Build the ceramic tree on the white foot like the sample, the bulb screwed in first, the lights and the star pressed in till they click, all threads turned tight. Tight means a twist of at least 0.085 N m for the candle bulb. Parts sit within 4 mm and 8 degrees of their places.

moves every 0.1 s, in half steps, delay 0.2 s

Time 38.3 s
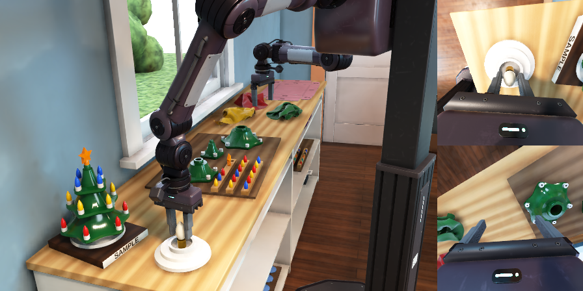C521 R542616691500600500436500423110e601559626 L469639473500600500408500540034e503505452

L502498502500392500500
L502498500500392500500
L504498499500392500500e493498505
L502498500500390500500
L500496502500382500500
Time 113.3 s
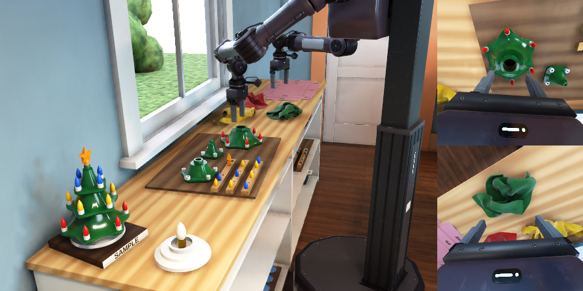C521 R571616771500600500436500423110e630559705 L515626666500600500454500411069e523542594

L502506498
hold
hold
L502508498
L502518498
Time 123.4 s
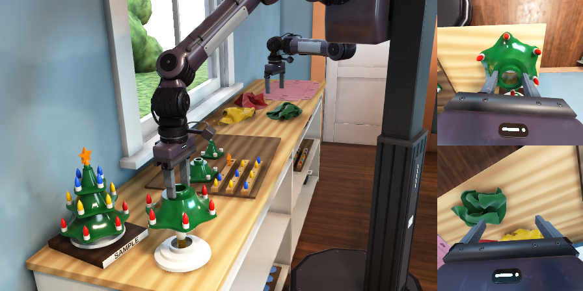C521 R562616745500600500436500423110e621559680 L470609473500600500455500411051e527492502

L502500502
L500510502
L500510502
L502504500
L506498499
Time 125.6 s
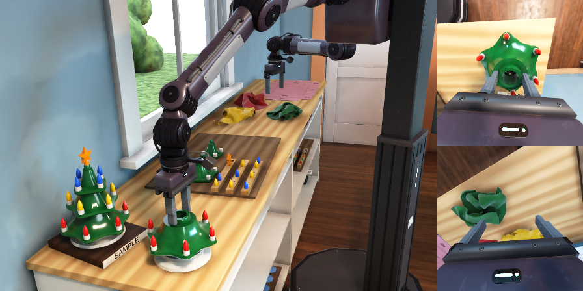C521 R562616745500600500436500423110e621559680 L470627473500600500454500411051e522508507

hold
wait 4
L506492499
L508496501
L506500501
L504504501
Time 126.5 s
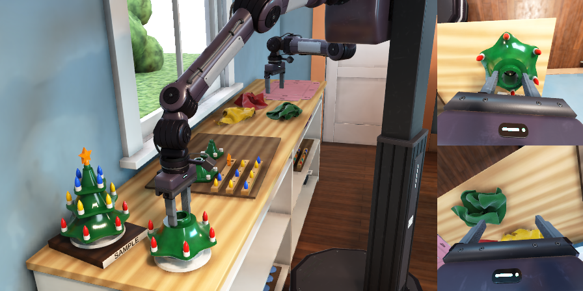C521 R562616745500600500436500423110e621559680 L470628473500600500454500411051e522509507

L504506501
L506506501
L506504501
L504502501
hold
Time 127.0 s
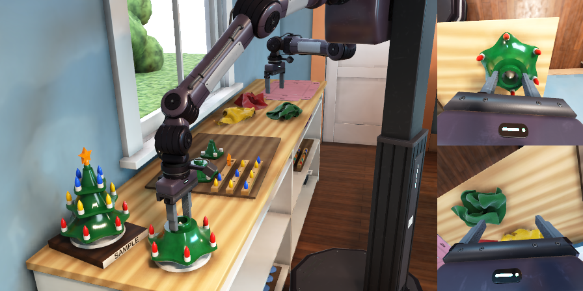C521 R562616745500600500436500423110e621559680 L470631473500600500454500411051e522512508

hold
hold
L504492501
hold
hold
hold
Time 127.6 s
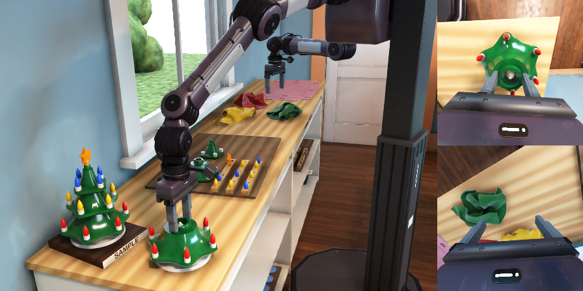C521 R562616745500600500436500423110e621559680 L470632473500600500454500411051e522513509

L504490501
hold
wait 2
L504496501500500500518
hold
hold
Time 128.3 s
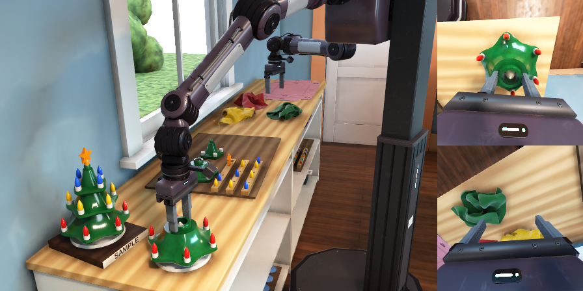C521 R562616745500600500436500423110e621559680 L470632473500600500454500411051e522513509

hold
hold
hold
L506496501500500500460
L506484501500500502460
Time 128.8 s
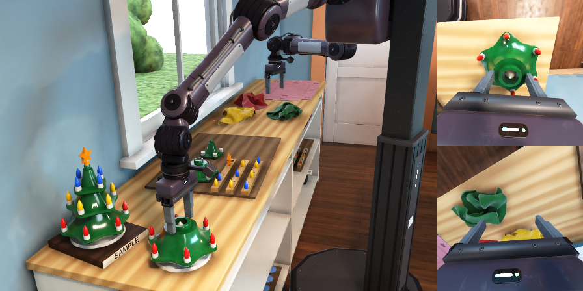C521 R562616745500600500436500423110e621559680 L470631473500600500454500411069e522513509

L507474507500500502460
L514474536
L523480569
L526488589500500500470
L527498599
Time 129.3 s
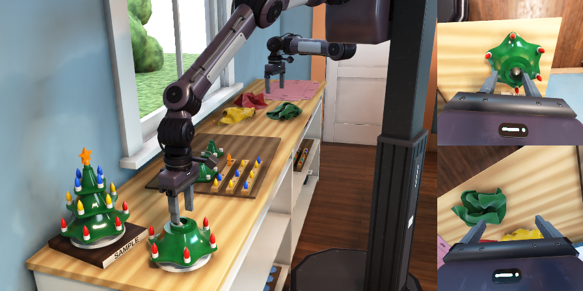C521 R562616745500600500436500423110e621559680 L472627479500600500454499411047e523506506

L527504601502500500500
L527506599
L527508599
L527508599
L529510599
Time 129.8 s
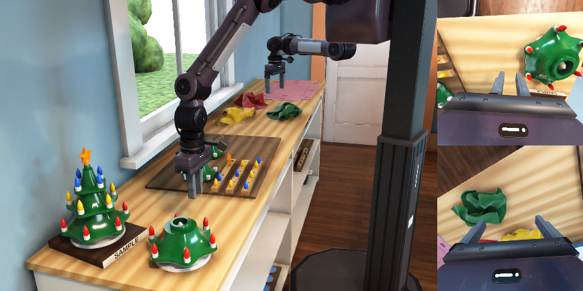C521 R562616745500600500436500423110e621559680 L478628506499600500454500411024e525497503

L527510599
L527512599
L527512597
L527514595
L524514589
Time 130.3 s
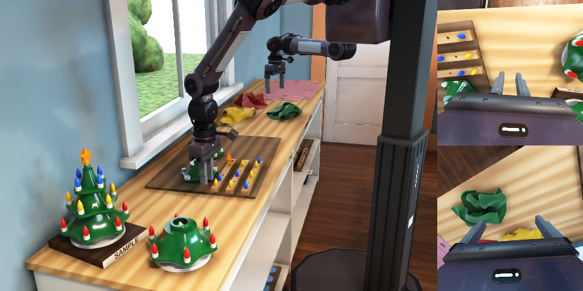C521 R562616745500600500436500423110e621559680 L485631534500600500454500411024e523501505

L522514576
L518516562
L515518548
L511518535
L507514517
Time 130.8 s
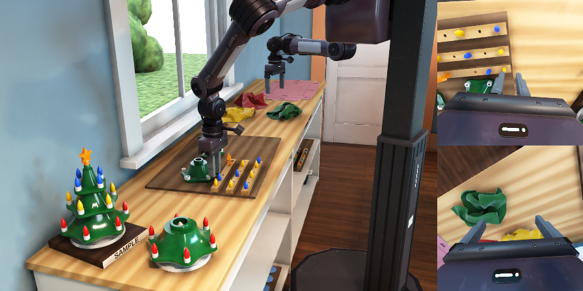C521 R562616745500600500436500423110e621559679 L491637556500600500454500411024e519513511

L503510506
L502506498
hold
hold
hold
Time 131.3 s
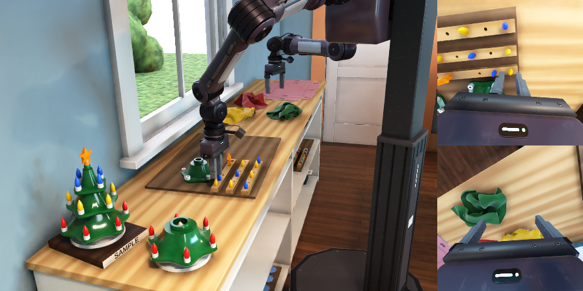C521 R562616745500600500436500423110e621559679 L491639558500600500454500411024e519516513

hold
hold
L500498500
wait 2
L502500502
L502506502e493504509
L502512502
L500522502
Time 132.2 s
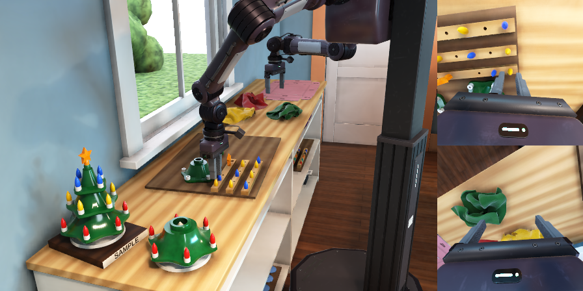C521 R562616745500600500436500423110e621559679 L491640558500600500454500411024e519516513

L502532498500500500476
L502526498
L502516500
hold
L504500501
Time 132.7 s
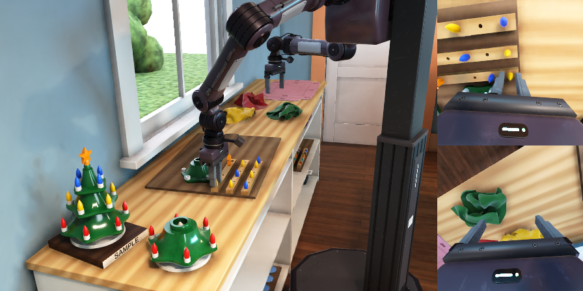C521 R562616745500600500436500423110e621559679 L490647558500600501454500411024e518520516

hold
hold
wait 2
L502482500
L500466502
L494448511
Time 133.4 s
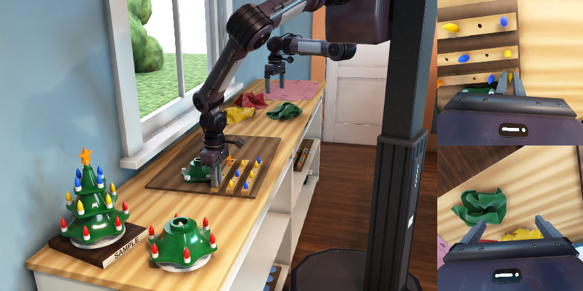C521 R562616745500600500436500423110e621559679 L490647558500600501454500411012e518521517

L483438523
L464446544
L449462562
L440476572
L438488574
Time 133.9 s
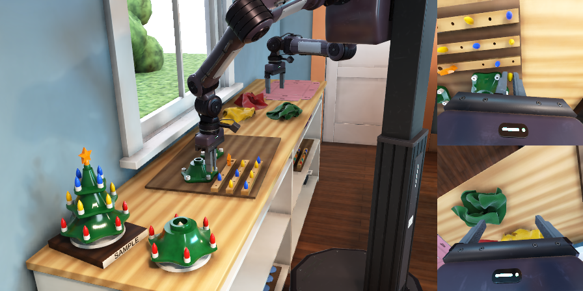C521 R562616745500600500436500423110e621559679 L486635564499600501454500411012e517516515

L444496571498500500500
L447498565e474528581
L454502556e477520578
L462508546
L478518530
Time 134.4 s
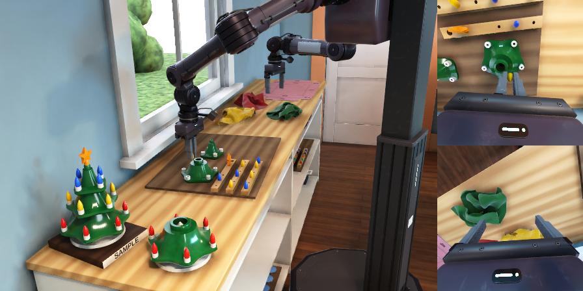C521 R562616745500600500436500423110e621559679 L469632583500600500454500411012e510525533

L488524516
L497520505
L500512500
hold
L504500499
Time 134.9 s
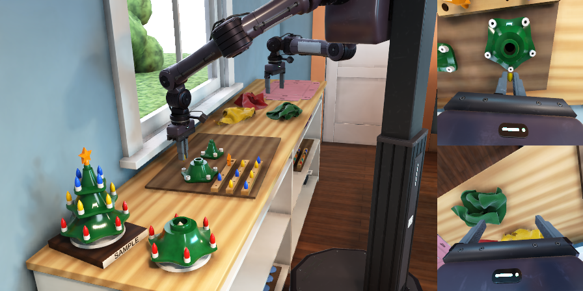C521 R562616745500600500436500423110e621559679 L462637591500600500454500411012e508529545

hold
hold
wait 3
L504504499
L502512500
L502516500
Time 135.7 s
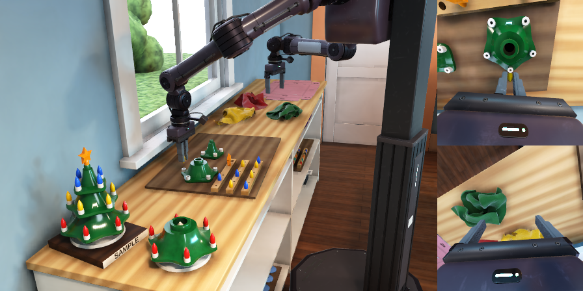C521 R562616745500600500436500423110e621559679 L462638591500600500454500411012e508530546

L502516498
L504514499
L504510499
L502508500
L502508500
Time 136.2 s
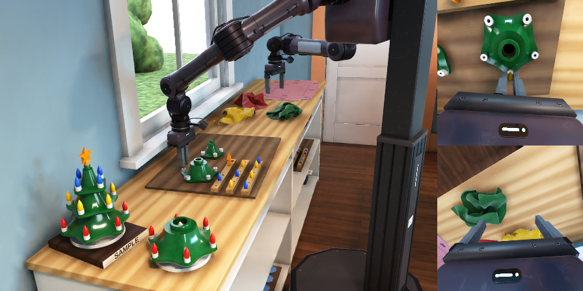C521 R562616745500600500436500423110e621559679 L462643591500600500454500411012e509532548

hold
hold
hold
L504512499
L504520499
L504516499
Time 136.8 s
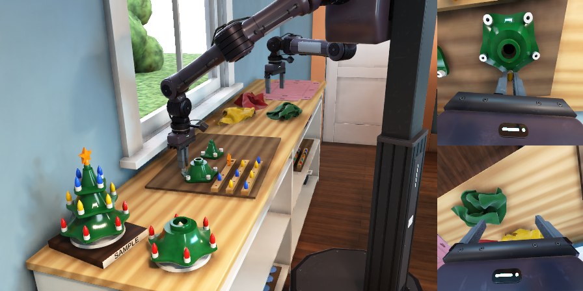C521 R562616745500600500436500423110e621559679 L462644591500600500454500411012e509533550

hold
L504504499
L504498499500500500512
L504494499
L504492499
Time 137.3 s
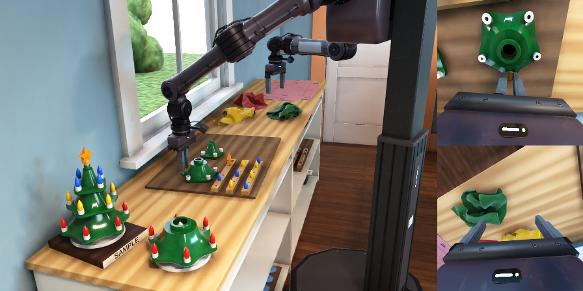C521 R562616745500600500436500423110e621559679 L462645591499600500454499411012e509534551

hold
hold
hold
hold
hold
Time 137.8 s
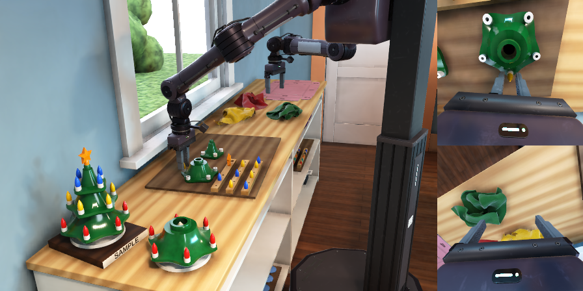C521 R562616745500600500436500423110e621559679 L462645591499600500455500411024e509533550

hold
hold
L504482499
L506466497
L515450490500502500500
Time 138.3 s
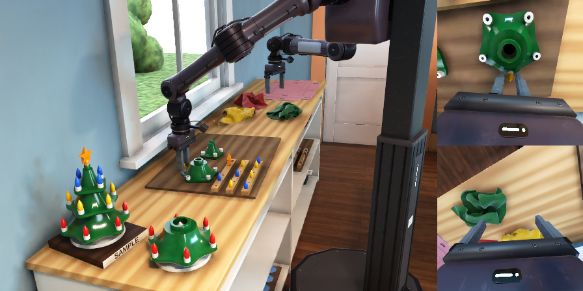C521 R562616745500600500436500423110e621559679 L462645591500600500454500411024e509533550

L527444476500506500500
L548454458500508500500
L568472441500510498500
L573484436500512500500e517462427
L575492436500512500500
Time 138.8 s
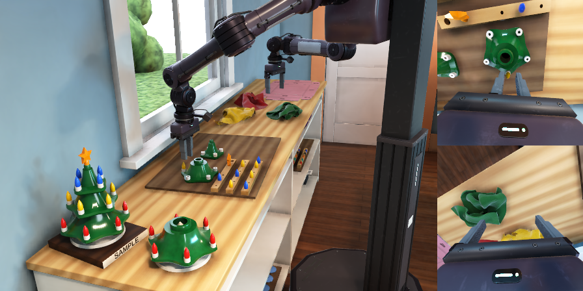C521 R562616745500600500436500423110e621559679 L468633585499600500451499413024e510527535

L577498436502510498500
L575502436502510498500
L572504439500510500500
L566508443500510500500
L558514453500508500500
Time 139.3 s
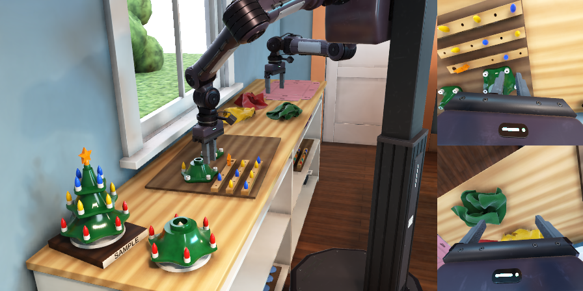C521 R562616745500600500436500423110e621559679 L488631567500600500442500418024e516515516

L547520461500508500500
L530524473500506500500
L520526485500504500500
L509520495
L506514497
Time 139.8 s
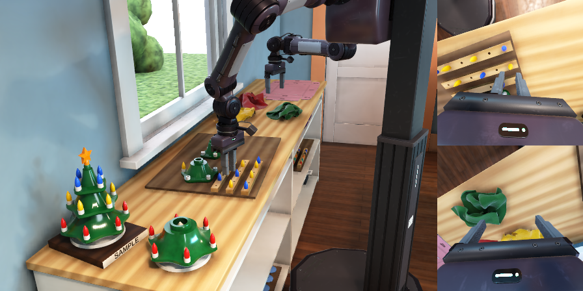C521 R562616745500600500436500423110e621559679 L502636555500600500436500423024e520510509

hold
hold
hold
L500504502
L500512502
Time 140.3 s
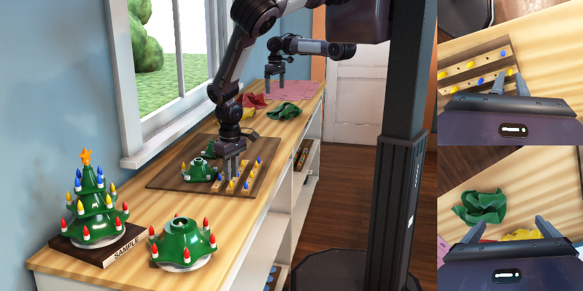C521 R562616745500600500436500423110e621559679 L503640554500600500435500424024e520511510

L502524500
L502530500500500500476
L502524502
L502516500
hold
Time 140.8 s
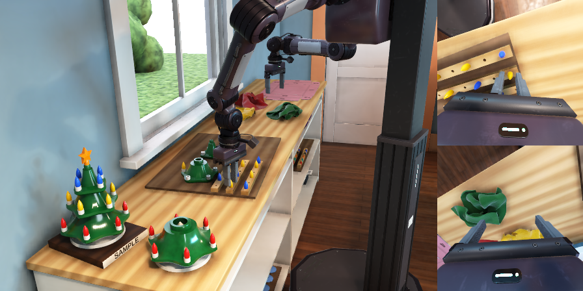C521 R562616745500600500436500423110e621559679 L502645555500600500435500424024e520515512

hold
L502498502
hold
hold
hold
L502482500
